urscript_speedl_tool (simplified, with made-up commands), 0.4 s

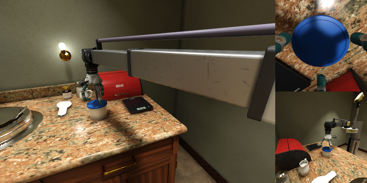R -256 303 725, -1 100 1, -63 -1 78, 106, tips 0 -62 147, 53 30 147, -53 31 147. Camera 1330, -1 35 94, 100 3 0

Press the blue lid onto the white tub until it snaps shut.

speedl(in_tool([0.000, 0.000, -0.102, 0.00, 0.00, 0.00]), a=5)
rq_move(65)
set_thumb([0.000, 0.000, 0.000])
set_index([0.000, 0.000, 0.000])
set_middle([0.000, 0.000, 0.000])
